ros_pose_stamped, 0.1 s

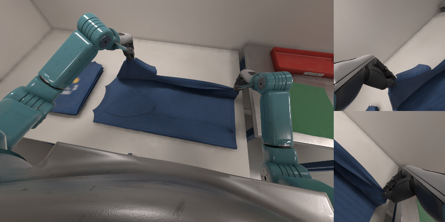R 561 -249 85, 10 0 -99, 99 0 10, 0, tips 16 36 125, 21 49 125, 5 48 126. L 568 253 181, 11 0 -99, -99 0 -11, 0, tips 14 -39 125, 22 -50 125, 3 -50 125. Base. Camera 123 11 586, 45 8 -89, 18 -98 0
right_pose: {position: {x: 0.5615, y: -0.2491, z: 0.0851}, orientation: {x: 0.706, y: 0.707, z: 0.035, w: 0.037}}
right_gripper: {position: 0.0000}
right_thumb: {thumb_x: 0.0157, thumb_y: 0.0361, thumb_z: 0.1248}
right_index: {index_x: 0.0213, index_y: 0.0492, index_z: 0.1251}
right_middle: {middle_x: 0.0049, middle_y: 0.0479, middle_z: 0.1257}
left_pose: {position: {x: 0.5675, y: 0.2531, z: 0.1810}, orientation: {x: -0.707, y: 0.706, z: -0.037, w: 0.038}}
left_gripper: {position: 0.0000}
left_thumb: {thumb_x: 0.0135, thumb_y: -0.0385, thumb_z: 0.1254}
left_index: {index_x: 0.0217, index_y: -0.0496, index_z: 0.1255}
left_middle: {middle_x: 0.0033, middle_y: -0.0497, middle_z: 0.1250}
base: {forward: 0.0000, left: 0.0000, turn_left: 0.000}

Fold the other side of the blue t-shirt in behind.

right_pose: {position: {x: 0.5545, y: -0.2494, z: 0.0861}, orientation: {x: 0.705, y: 0.707, z: 0.039, w: 0.039}}
right_thumb: {thumb_x: 0.0197, thumb_y: 0.0743, thumb_z: 0.1052}
right_index: {index_x: 0.0183, index_y: 0.0265, index_z: 0.1123}
right_middle: {middle_x: 0.0050, middle_y: 0.0346, middle_z: 0.1178}
left_pose: {position: {x: 0.5492, y: 0.2539, z: 0.1810}, orientation: {x: -0.706, y: 0.705, z: -0.039, w: 0.042}}
left_thumb: {thumb_x: 0.0205, thumb_y: -0.0792, thumb_z: 0.1037}
left_index: {index_x: 0.0173, index_y: -0.0229, index_z: 0.1108}
left_middle: {middle_x: 0.0052, middle_y: -0.0375, middle_z: 0.1177}
base: {forward: -0.0002, left: 0.0000, turn_left: 0.000}
